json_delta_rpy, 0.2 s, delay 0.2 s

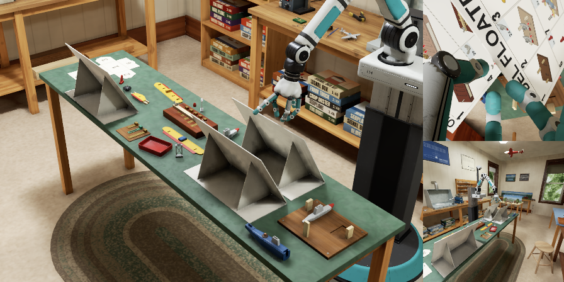R 597 -162 306, 22 -4 -97, 10 100 -2, 27, tips 0 -21 146, 113 -37 129, 13 18 147, -13 18 147, -113 -36 129. Base. Camera 2186 952 1395, -62 -58 -53, -68 73 0

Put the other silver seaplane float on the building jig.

{"arm": {"position": {"x": -18.2, "y": -42.0, "z": -9.6}, "rotation": {"roll": 0.2, "pitch": -0.1, "yaw": 0.5}}}
